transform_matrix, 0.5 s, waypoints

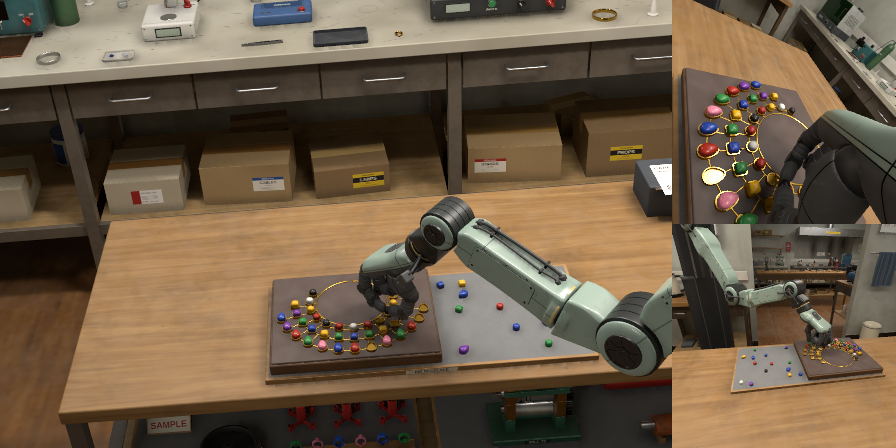R 686 337 60, -1 0 -100, 91 42 -1, 0, tips 22 43 128, 25 69 130, 8 54 75, -13 52 67. Camera -637 890 1216, 78 -28 -56, -38 -92 -7
matrix: -0.417 0.909 -0.008 0.686 0.909 0.417 -0.004 0.337 0.000 -0.009 -1.000 0.060; gripper: 0.000; thumb: 0.022 0.043 0.128; index: 0.025 0.069 0.130; middle: 0.008 0.054 0.075; ring: -0.013 0.052 0.067

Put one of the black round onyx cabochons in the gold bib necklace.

matrix: -0.409 0.912 0.001 0.696 0.912 0.409 -0.001 0.349 -0.001 0.000 -1.000 0.047; thumb: 0.023 0.050 0.125; index: 0.026 0.061 0.126
